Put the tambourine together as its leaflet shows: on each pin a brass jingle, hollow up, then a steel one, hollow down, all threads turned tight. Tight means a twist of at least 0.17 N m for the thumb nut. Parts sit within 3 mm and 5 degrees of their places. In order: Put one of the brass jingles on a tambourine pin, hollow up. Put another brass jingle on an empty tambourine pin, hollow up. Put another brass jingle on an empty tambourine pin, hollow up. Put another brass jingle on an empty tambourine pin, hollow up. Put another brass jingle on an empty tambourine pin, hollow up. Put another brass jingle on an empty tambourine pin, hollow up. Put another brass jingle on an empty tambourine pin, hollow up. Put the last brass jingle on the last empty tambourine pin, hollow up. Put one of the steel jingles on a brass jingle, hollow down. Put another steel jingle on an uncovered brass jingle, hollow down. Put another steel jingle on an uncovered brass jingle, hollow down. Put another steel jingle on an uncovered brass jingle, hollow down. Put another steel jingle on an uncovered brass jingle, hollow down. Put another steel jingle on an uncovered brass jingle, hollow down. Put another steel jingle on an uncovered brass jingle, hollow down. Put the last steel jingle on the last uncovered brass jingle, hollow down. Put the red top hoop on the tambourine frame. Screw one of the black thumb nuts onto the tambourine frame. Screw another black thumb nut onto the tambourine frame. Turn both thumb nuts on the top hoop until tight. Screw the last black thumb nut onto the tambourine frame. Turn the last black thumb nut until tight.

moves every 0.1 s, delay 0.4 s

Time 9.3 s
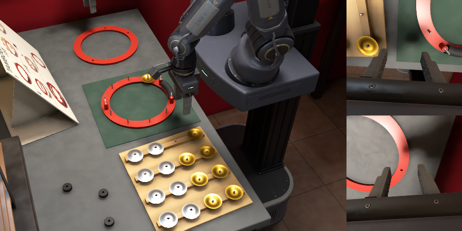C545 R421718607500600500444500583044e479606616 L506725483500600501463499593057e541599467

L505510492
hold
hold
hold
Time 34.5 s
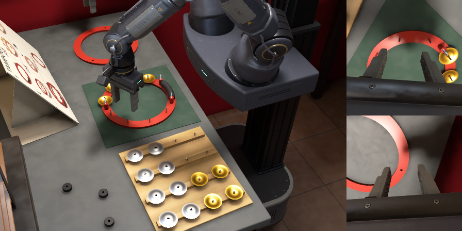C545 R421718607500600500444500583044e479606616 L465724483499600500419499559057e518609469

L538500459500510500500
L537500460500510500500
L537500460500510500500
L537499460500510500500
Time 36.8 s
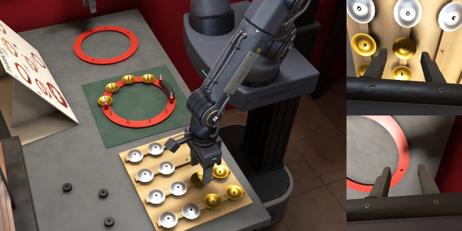C545 R421718607500600500444500583044e479606616 L515730427500600499458500591057e554606449

L500518500
L500514500
L501507500
L501502500
hold
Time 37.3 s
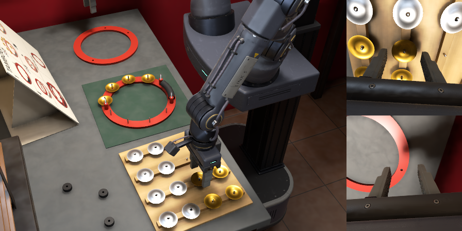C545 R421718607500600500444500583044e479606616 L515734427500600500458500591057e552608448

L501500501501500500483
hold
hold
hold
hold
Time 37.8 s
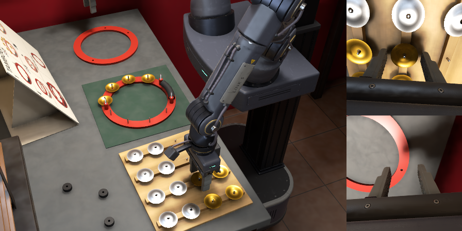C545 R421718607500600500444500583044e479606616 L515737427500600499458500591057e550610445

hold
L500497500
L500487500
L499475502499501500500
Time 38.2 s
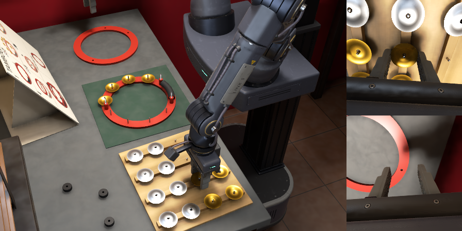C545 R421718607500600500444500583044e479606616 L515737427500600500458500591043e550610445

L491468511500505500500e514485516
L480469521500510500500
L470479530500513500500
L463491537500513500500
L461499540500513500500
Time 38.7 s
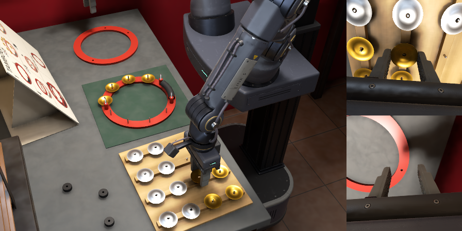C545 R421718606500600500444500583044e479606616 L515732427500600500459500591044e552608448

L460500540500513500500
L459500540501513500500
L460500540501513500500
L461501540500513501500
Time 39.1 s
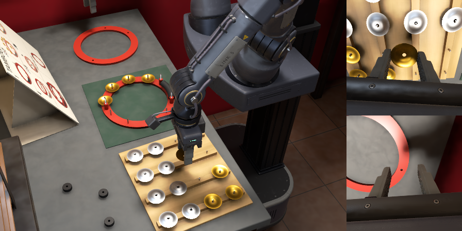C545 R421718607500600500444500583044e479606616 L503723439500600500474500596044e551604453

L461500539500513501500
L461500539500513500500
L460500539500513500500e465515507
L460500539500513501500
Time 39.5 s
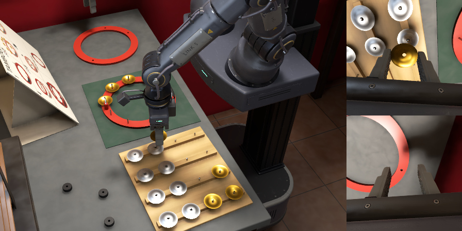C545 R421718607500600500444500583044e479606616 L486724455501600500493500600044e539607454

L461500538500513501500
L465500536500513500500
L469500532500513500500
L475500524501513501500
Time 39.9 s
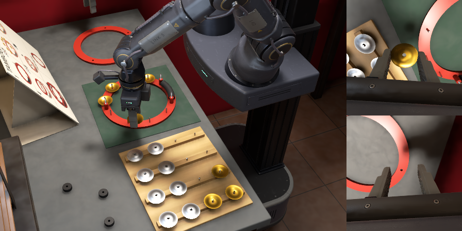C545 R421718607500600500444500583044e479606616 L471724470501600500510500600044e524612457

L482500518501512501500
L491500509500507501500
L497499504
hold
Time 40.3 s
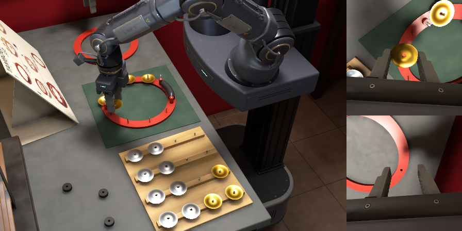C545 R421718607500600500444500583044e479606616 L454724487501600500530500595044e511618463

hold
hold
hold
L501500499
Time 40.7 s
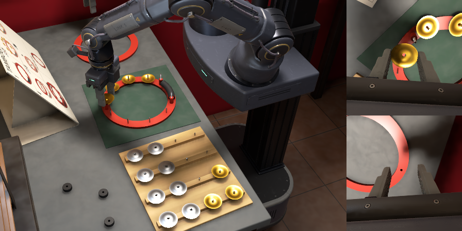C545 R421718607500600500444500583044e479606616 L448724492500600500541500591044e507621465

L501500498
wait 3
L505509499
L508520497
L507526497
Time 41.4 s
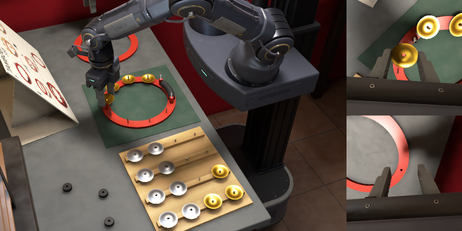C545 R421718607500600500444500583044e479606616 L448725491500600500541500591044e507621465

L504526498
L502523499
L502518500500500500513
L501509500
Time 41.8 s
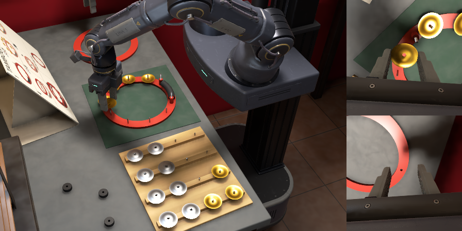C545 R421718607500600500444500583044e479606616 L450730491500600500541500591044e506622464

hold
hold
L501497500
L501487500
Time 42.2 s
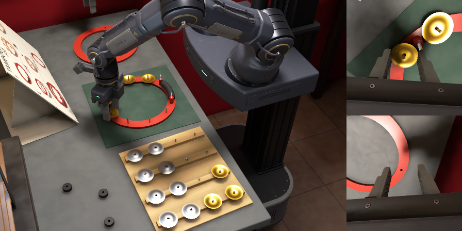C545 R421718607500600500444500583044e479606616 L450738491500600500541500591044e502627464

L503476499
L509467494500495500500e519482494
L518465487500490500500
L531475478500487500500
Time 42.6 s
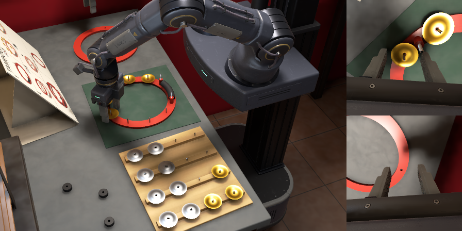C545 R421718607500600500444500583044e479606616 L450738491500600500541500591057e502627464

L541488472500487500500
L545497468500487499500
L545499467500488500500
L547500467500487500500
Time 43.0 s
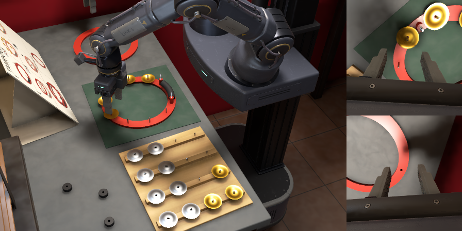C545 R421718607500600500444500583044e479606616 L455726487499600500532500595057e510620463

L547500467500487500500
L546500467500487500500
L546499467500487500500
L545499468500487499500
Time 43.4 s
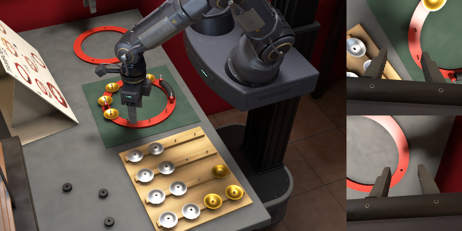C545 R421718607500600500444500583044e479606616 L473724474499600500514500599057e525611458

L546499468500488499500
L547500467500488500500
L546500467500487500500
L545500468500487500500
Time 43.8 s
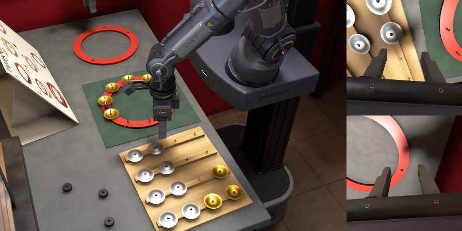C545 R421718607500600500444500583044e479606616 L492724460499600500495500600057e540605456

L544501469500487500500
L541503471500487500500
L534507475500488499500
L525512482500491499500
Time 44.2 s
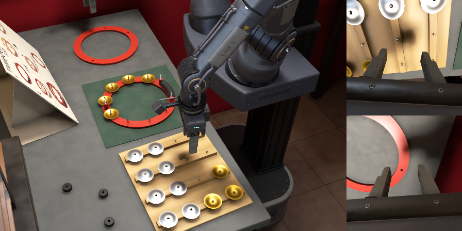C545 R421718607500600500444500583044e479606616 L511724447500600500477500597057e554601456

L515514490
L508510496499499500500
hold
hold
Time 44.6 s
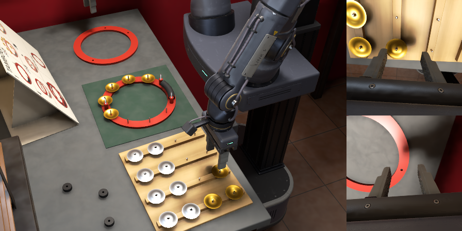C545 R421718607500600500444500583044e479606616 L527727436500600501460499592057e561601457

L501499500500500500500
L501499500
hold
hold
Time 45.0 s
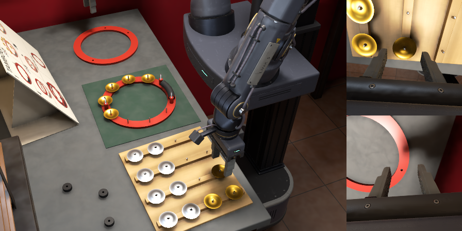C545 R421718607500600500444500583044e479606616 L530730434500600500458500591057e560602454

hold
hold
L500500501
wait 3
L501507500
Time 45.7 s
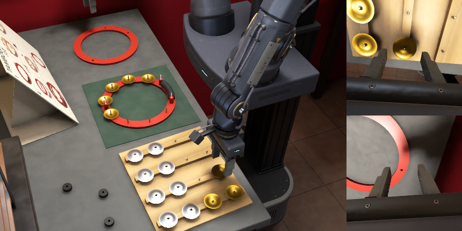C545 R421718607500600500444500583044e479606616 L530730434500600500458500591057e561602454

L500515500
L500517500
L500513500e494509489
L501507501
L501502501
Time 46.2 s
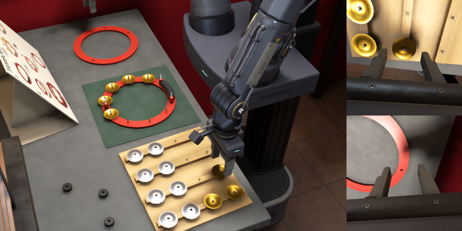C545 R421718607500600500444500583044e479606616 L529730434500600500458500591057e560603453

L501500501
L501500500500500500483
hold
hold
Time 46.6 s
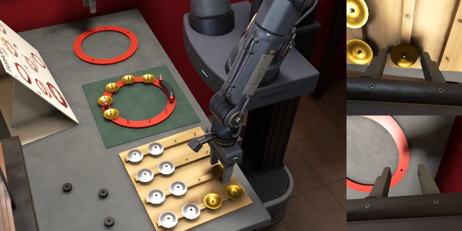C545 R421718607500600500444500583044e479606616 L529737434500600500458500591057e557606449

hold
hold
hold
L501497501
L501487501
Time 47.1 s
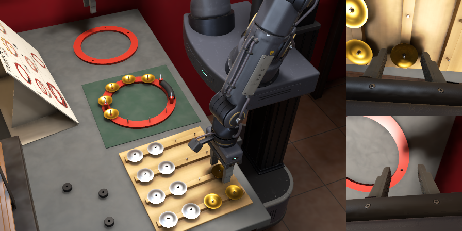C545 R421718607500600500444500583044e479606616 L529737434500600500458500591055e557607449

L498475502
L488468508500501500500
L476469518500503500500
L464480526500504500500
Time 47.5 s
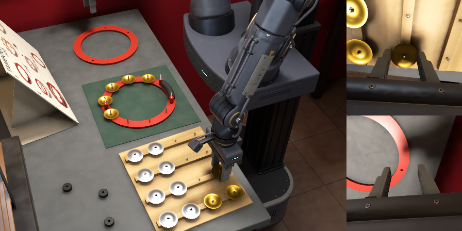C545 R421718607500600500444500583044e479606616 L529737434500600500458500591043e557606449

L457492531500504500500
L454499533500504500500
L454501534500504501500
L454501535500504501500
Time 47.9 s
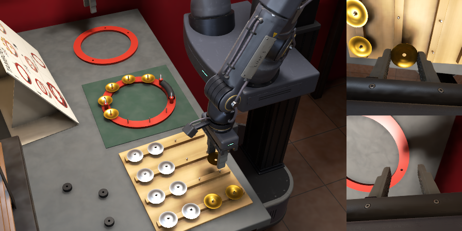C545 R421718607500600500444500583044e479606616 L524725437500600500460500592044e561600457

L454500534501504500500
L454500533501504500500
L454501534500504501500
L454501534500504501500
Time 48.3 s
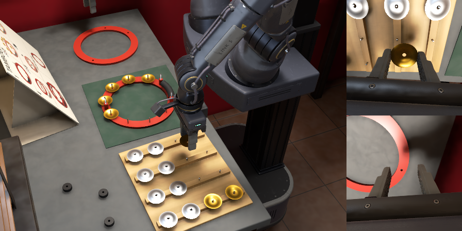C545 R421718607500600500444500583044e479606616 L505724451500600499465501594044e551602457

L455500533500504501500e463514506
L459500530500504500500
L464500527500504500500
L471500522500504501500
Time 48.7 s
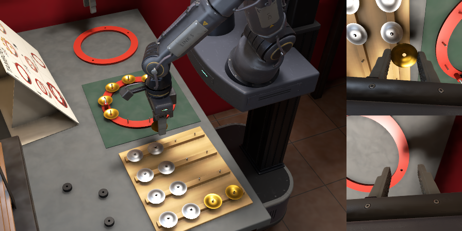C545 R421718607500600500444500583044e479606616 L486724465500600500471500596044e536606458

L479500516500503501500
L489499508
L496499503501501500500
hold
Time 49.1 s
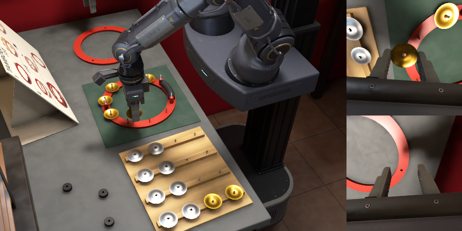C545 R421718607500600500444500583044e479606616 L468724477501600500476501597044e521611461

hold
hold
hold
hold
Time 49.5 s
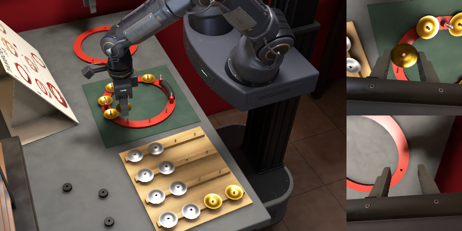C545 R421718607500600500444500583044e479606616 L462724482500600500479500598044e517613463

L502499499
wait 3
L504510501
L507521501
L507527501499500501500
